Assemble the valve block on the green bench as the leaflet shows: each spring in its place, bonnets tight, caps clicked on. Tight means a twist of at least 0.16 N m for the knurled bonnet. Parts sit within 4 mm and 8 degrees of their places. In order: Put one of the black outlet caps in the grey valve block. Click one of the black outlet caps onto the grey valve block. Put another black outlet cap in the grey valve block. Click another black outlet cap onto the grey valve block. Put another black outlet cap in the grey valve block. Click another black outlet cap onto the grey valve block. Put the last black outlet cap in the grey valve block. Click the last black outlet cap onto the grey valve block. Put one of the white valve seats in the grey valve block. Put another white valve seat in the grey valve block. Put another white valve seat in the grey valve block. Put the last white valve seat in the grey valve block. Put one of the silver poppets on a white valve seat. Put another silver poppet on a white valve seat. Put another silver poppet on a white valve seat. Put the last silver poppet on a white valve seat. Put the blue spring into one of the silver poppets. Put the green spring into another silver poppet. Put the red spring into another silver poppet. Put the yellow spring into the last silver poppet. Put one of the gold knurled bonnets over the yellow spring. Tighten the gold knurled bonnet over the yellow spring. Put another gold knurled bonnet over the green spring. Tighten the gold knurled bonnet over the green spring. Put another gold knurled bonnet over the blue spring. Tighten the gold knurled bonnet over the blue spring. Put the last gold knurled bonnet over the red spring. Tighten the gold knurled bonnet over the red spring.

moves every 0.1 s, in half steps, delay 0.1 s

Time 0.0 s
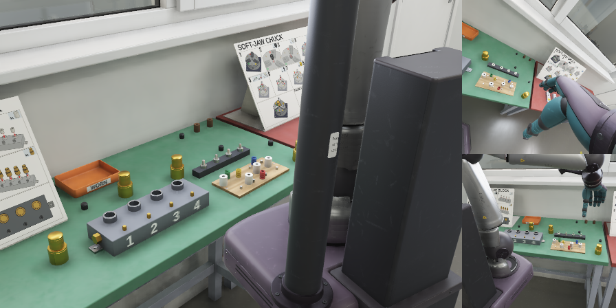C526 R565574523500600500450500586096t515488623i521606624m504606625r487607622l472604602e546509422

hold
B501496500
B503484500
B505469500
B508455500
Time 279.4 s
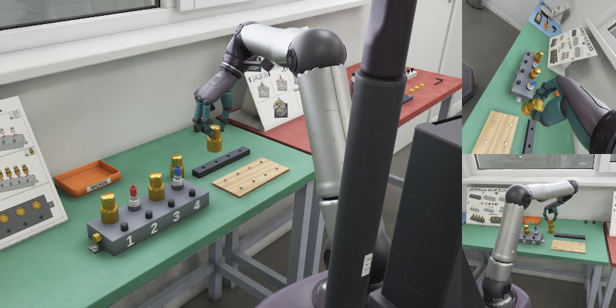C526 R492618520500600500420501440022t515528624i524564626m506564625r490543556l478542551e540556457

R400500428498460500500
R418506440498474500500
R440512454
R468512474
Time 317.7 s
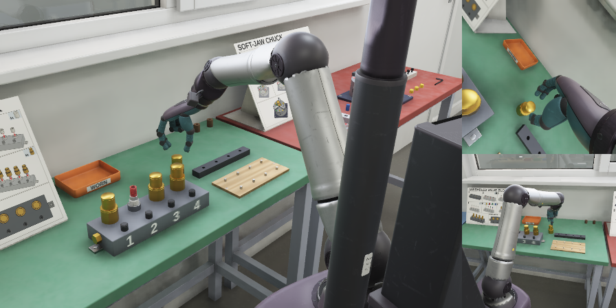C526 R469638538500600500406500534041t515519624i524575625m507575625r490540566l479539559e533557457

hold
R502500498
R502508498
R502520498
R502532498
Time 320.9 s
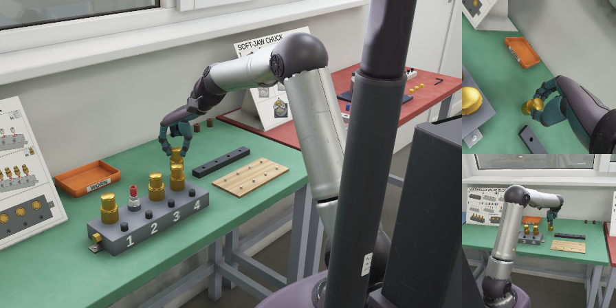C526 R468640537500600500405500532021t515528624i524564625m505564626r490540559l479540553e533558457

R474414418500426500500
R470428402500412500500e502500498
R466444394498406500500r499501499l500501499e492506506
R464458388498402500500e484512510
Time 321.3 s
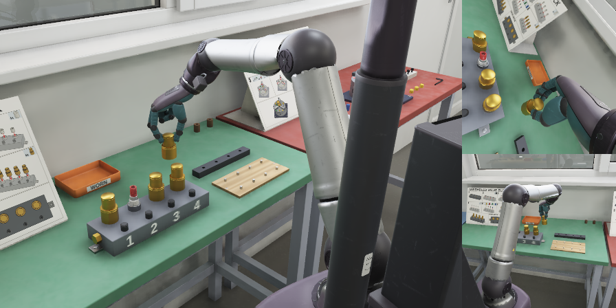C526 R465625525501600501400501494021t515528624i524564625m505564626r490541557l479541552e536556455

R462468386498402500500e478514512
R464476382498404500500e472516510
R462482378498408500500e466514504
R462490380498418500500
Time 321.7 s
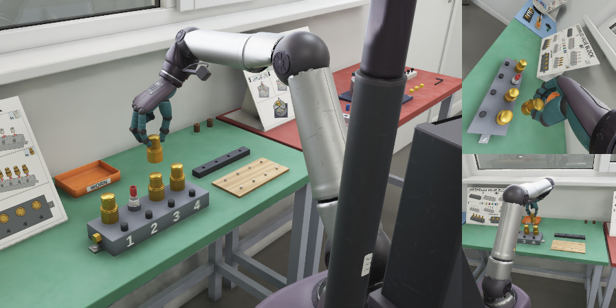C526 R458619506500600501420501441021t515528624i524564625m505564626r490542556l478542551e533557456

R464496388498432500500
R472504410498454500500
R480512432498474500500
R490514462
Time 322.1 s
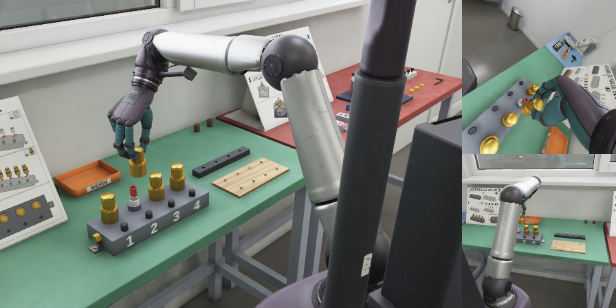C526 R452618487500600501451501413021t515528624i524564625m505564626r490542556l478542551e528558455

R496510482
R500504494
R502502498
hold
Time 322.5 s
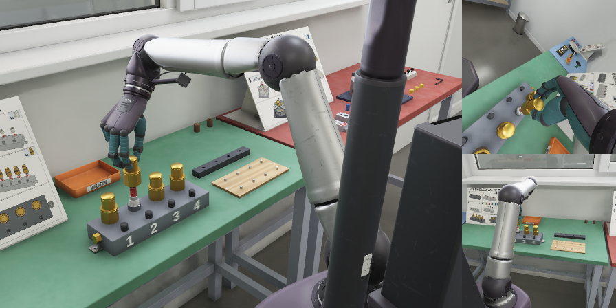C526 R450621482500600500455500411021t515528624i524564625m505564626r490542556l478542551e527558454

hold
hold
R504514500
R504530500498500502500
R504546500
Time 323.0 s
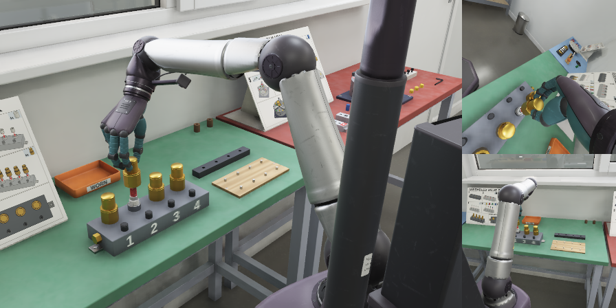C526 R450621482500600500455500411021t515528624i524564625m505564626r490542556l478542551e527558454

R502550500
R502546500
R502534500
R502522500500504500500
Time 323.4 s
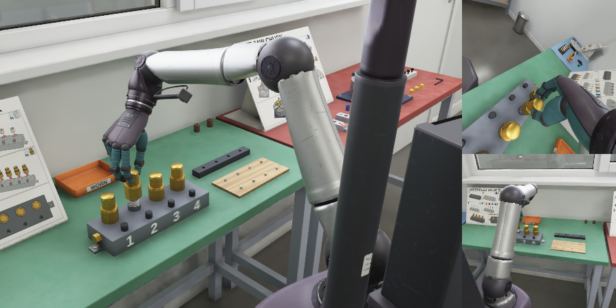C526 R450630482500600499455499411021t515528624i524564625m505564626r490542556l478542551e526559456

R502512498500510500500
R504508498500524500500
R504504500502544500500
R504502500502572500500
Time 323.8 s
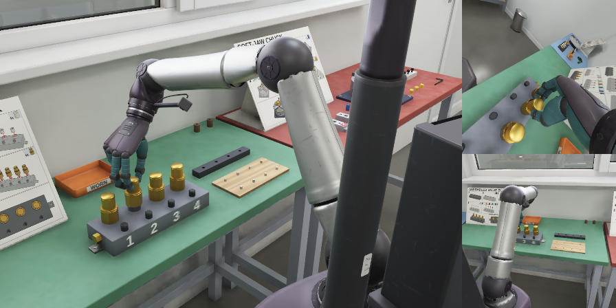C526 R450634482500600499450499413021t515528624i524564625m505564626r490542556l478542551e527559456

R502500500500596500500
R502500500500610502500
R504500500500614502500
R504504498502602502500
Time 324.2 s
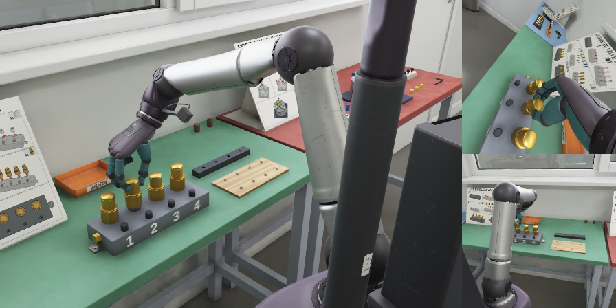C526 R450635482500600499415500447021t515528624i524564625m505564626r490542556l478542551e534552446

R504504500502584500500
R502504500502568500500
R502502500500558500500
R504500500502562502500
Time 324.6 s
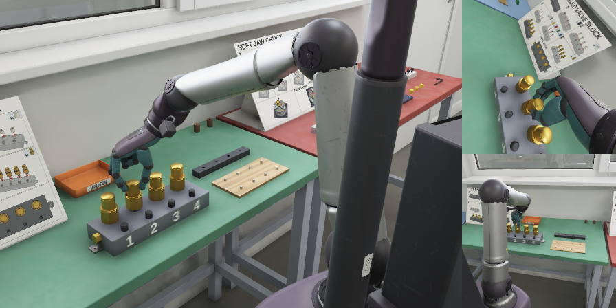C526 R450636482500600500400500498021t515529624i524565625m505564626r490542556l478542551e539547435

R504500500502570500500
R504500500502576500500
R504500500500578500500
R504500500500578500500e476500442
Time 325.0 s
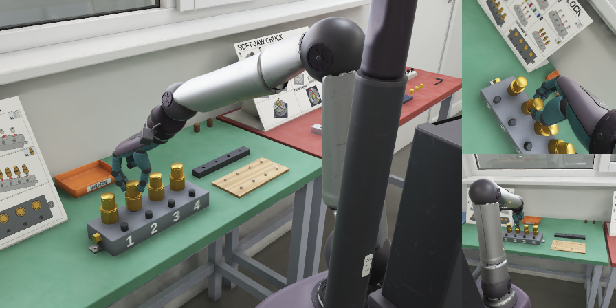C526 R450636482500600500407500537021t515529624i524565625m505564626r490542556l478542551e541545427

R502500500500580500500
R502500500500584500500
R502500500502592500500
R504500500502600500500
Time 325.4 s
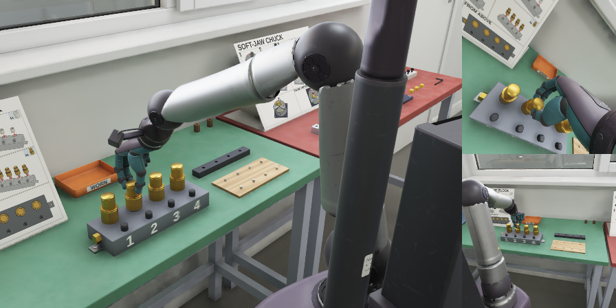C526 R450636482500600500434500575021t515529624i524564625m505564626r490542556l478542551e536546417

R504500500502610498500
R504500500502618498500
R504500500500624498500
R504500500500626500500
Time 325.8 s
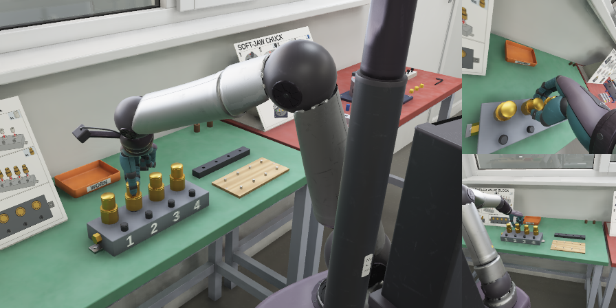C526 R450636482500600501489499599021t515528624i524564625m505564625r490542556l478542551e523551407

R504500500500626500500
R504500500500626500500
R504500500498626498500
R504500500498626498500
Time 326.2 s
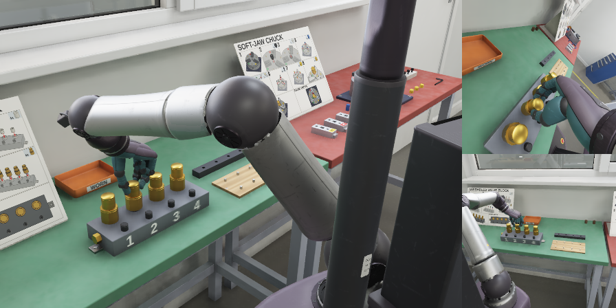C526 R450636482500600502559499581021t515528624i524564625m505563625r490542556l478542551e504563404

R504500500496624500500
R504500500496612500500
R504500500496576500500
hold
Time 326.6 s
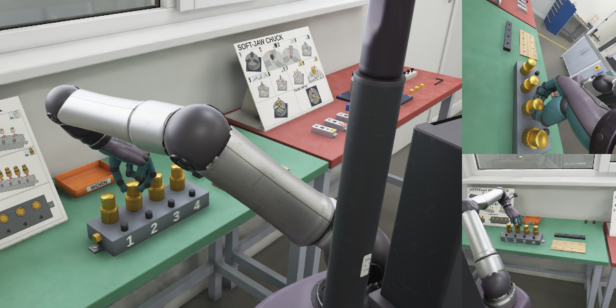C526 R450636482500600502598499521021t514528624i524563625m505563625r490542556l478542551e490576415

hold
hold
hold
R504502498498486500500t502512497i499495498m501495498r500501500
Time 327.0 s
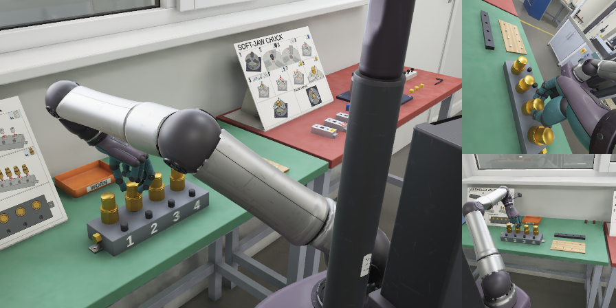C526 R450636482501600501600499505021t513528624i524563625m505563625r490542556l478542551e488579419

R504502498498466500500t500503500i500499500m500499500r500501500
R504500498498430502500t500499500i500502500m500502500r500499500e526466446
R502500500498398502500t499497500i500504500m499504500r500499500
R502498498498374500500t499496499i500506500m500507500r500499501l500500501
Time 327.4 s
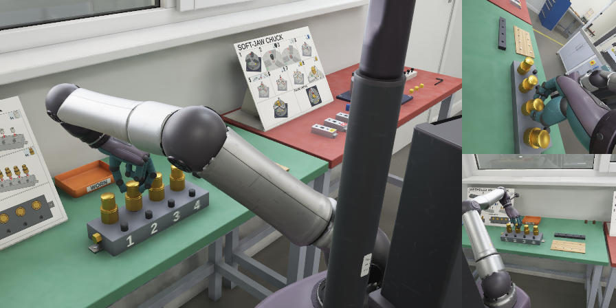C526 R450636482500600501596499529025t514525625i524565625m505565626r490542556l478542551e490576415

R502498498498366500500t500497499r500499504l500498504
R502498498500362500500t501499500m501503500r500499503l500499503
R502500498500362500500r500499506l501498505
R502500496500362500500t501501500l500500503
